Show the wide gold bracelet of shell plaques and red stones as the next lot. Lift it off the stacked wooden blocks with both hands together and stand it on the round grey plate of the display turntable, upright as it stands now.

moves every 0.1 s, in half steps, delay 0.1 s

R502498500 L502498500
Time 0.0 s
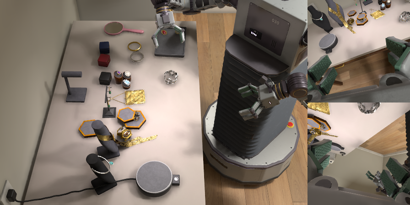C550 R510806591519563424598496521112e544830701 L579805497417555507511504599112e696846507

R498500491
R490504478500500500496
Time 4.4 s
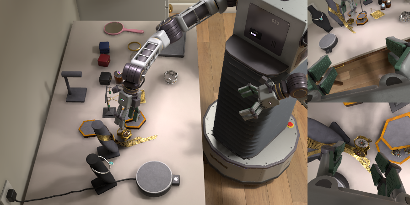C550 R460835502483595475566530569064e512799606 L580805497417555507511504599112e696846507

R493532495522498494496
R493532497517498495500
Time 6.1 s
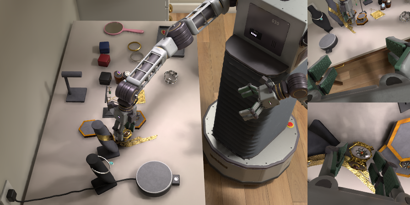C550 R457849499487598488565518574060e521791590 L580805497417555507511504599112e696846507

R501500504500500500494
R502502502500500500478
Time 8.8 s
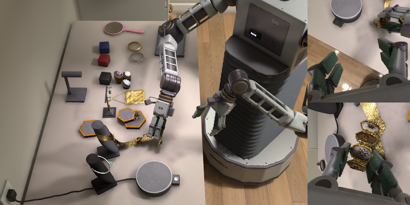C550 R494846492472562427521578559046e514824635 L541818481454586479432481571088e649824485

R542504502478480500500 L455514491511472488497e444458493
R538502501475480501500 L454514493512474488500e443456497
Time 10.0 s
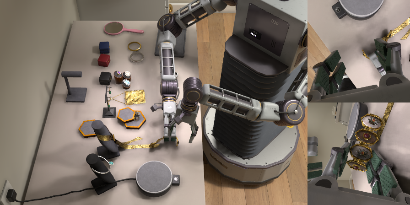C550 R507849492500527404500596527046e513824648 L519827478483597483405489530078e624804486

hold
hold
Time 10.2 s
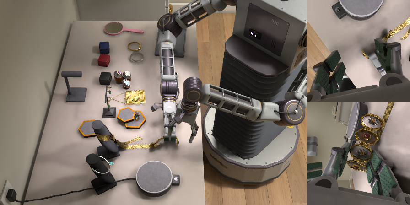C550 R507849492500527404500596527046e513824648 L519827478483597483405489530078e624804486

hold
R505496497 L502494500
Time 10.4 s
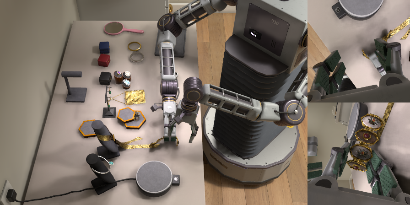C550 R507849492500527404500596527046e513824648 L519827478483597483405488530078e624804486

L504494501
R502496498
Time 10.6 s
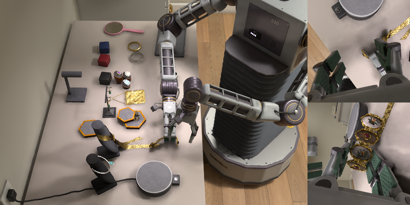C550 R508849492500527404500596527046e513824647 L519827478483597483405488530078e624804486

hold
hold
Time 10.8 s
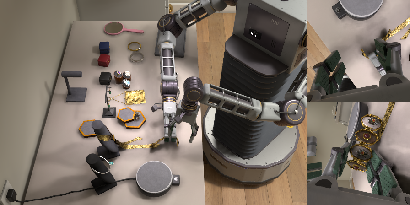C550 R508849491500527404500596527046e513824647 L519827478483597483405488530078e624804486

hold
L499506494500494498492
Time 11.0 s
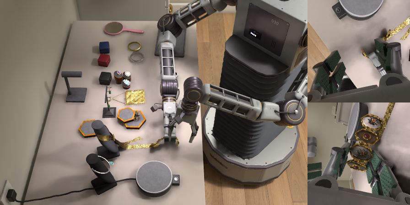C550 R508849492500527404500596527046e513824647 L519827478483597483405488530078e624804486

L498516487499486496477
L495528485499480494500e480488510
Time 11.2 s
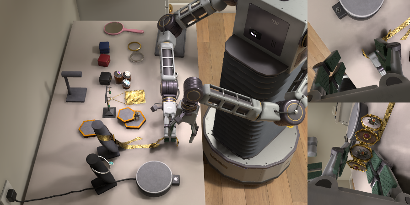C550 R508849492500527404500596527046e513824647 L519828477484597483404489527078e623804487

L493534484502476492462e476478510
L494540487502474490500
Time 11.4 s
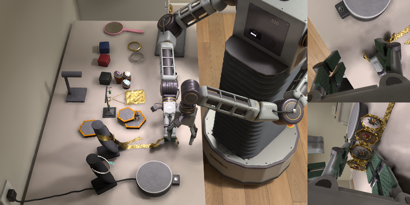C550 R507849492500527404500596527046e513824647 L518832475489598482402492520078e621802488

L494542491500476490460
L494542497500480492465
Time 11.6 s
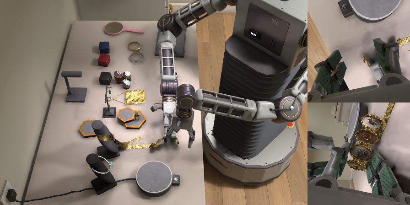C550 R507849492500527404500596527046e513824647 L517836474494598482401496510058e618801490

L496536501501486496500
L499534504500492498500
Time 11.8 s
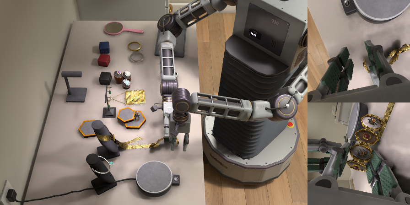C550 R507849492500527404500596527046e513824647 L516841473499598482400499503032e616802492

L499530506
L501522506
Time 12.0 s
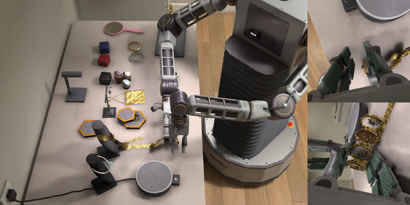C550 R507849492500527404500596527046e513824647 L516845474500598482400500501032e616803493

L501514506
hold
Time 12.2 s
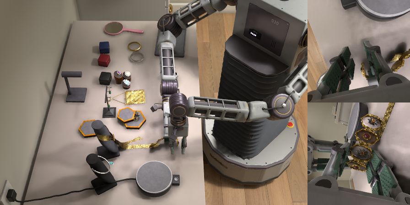C550 R507849492500527404500596527046e513824647 L515848474500598482400500501032e616804493

L502500500
L502496500500500500486
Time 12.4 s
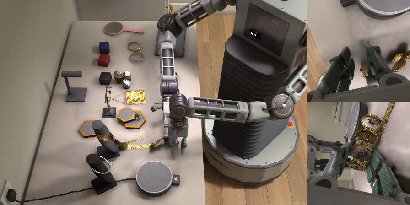C550 R507849492500527404500596527046e513824647 L515848474500598482400500501032e616804493

hold
hold
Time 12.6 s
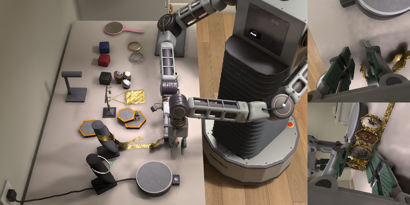C550 R507849492500527404500596527046e513824647 L515848474500598482400500501023e616804493

hold
L502498500500500502482
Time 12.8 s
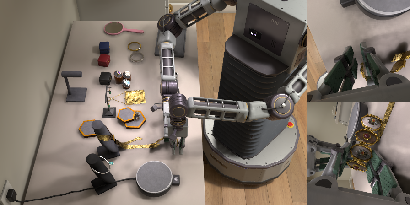C550 R507849492500527404500596527046e513824647 L515848474500598482400500501018e616804493

hold
L504496501500500500500
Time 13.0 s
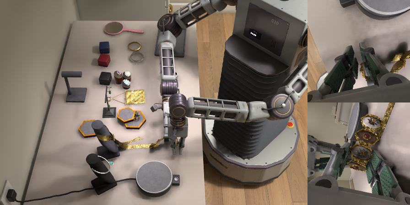C550 R507849492500527404500596527046e513824647 L515848474499598482400499501004e616804493

L504496501
hold
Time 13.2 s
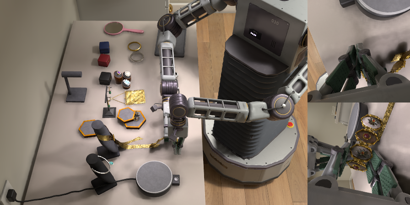C550 R507849492500527404500596527046e513824647 L515848474499598482400500501004e616804493

hold
R502478498501498506500 L502482498501498504500
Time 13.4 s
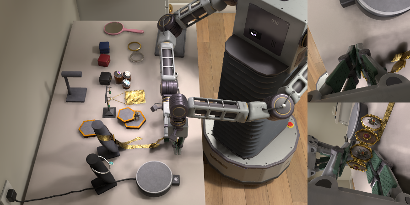C550 R507849492500527404500596527046e513824647 L515848474499598482400500501004e616804493

R501460494502496513500 L503464496504496511500
R499444484507494516500 L501452486509496516500
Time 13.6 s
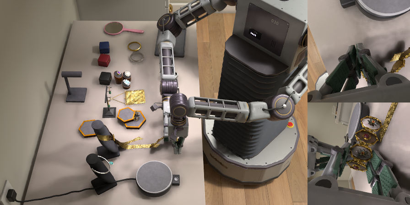C550 R507846491500528404496596528046e512822647 L515845474496598483400496499004e617804492

R497440473513492517500 L499452475513496519500
R490440457517488518500e473442442 L491454462516496521500
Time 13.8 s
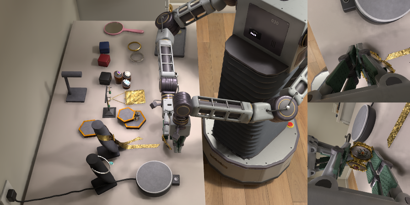C550 R506839488501533405489594532046e508816643 L515840471490599487401489497004e620803489

R486444446517486516500e480444427 L485458450516498523500
R482454433514484513500e490448415 L481466439512502525500
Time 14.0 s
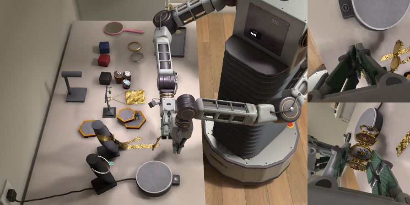C550 R505834483503539408482591538046e506810636 L513836466481598493402481496004e621802488

R480462427512482512500e502458405 L478470433508502524500
R478474424506484511500 L475480430502502523500
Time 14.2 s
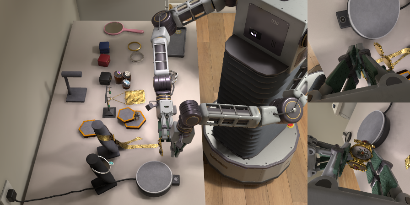C550 R502830474508544411475588541046e506804627 L511833459472596497404472496004e622801487

R478484424502486509500 L475486428496502520500
R481492427498488508500 L478496433495500515500
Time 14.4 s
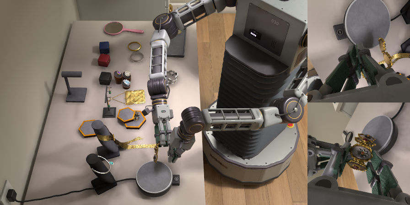C550 R499829466511546412470586541046e509803617 L508832451465594496406465497004e621799486

R482498433497488506500 L482500437495498513500
R486506444497492504500 L484508448496496509500
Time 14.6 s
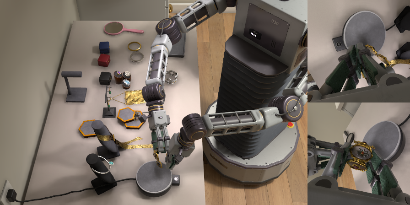C550 R497829459515546412466586539046e513803608 L506832444461592495408461497004e620797486

R489510453497494504500 L488512455497496506500
R493514462 L490516466498496502500
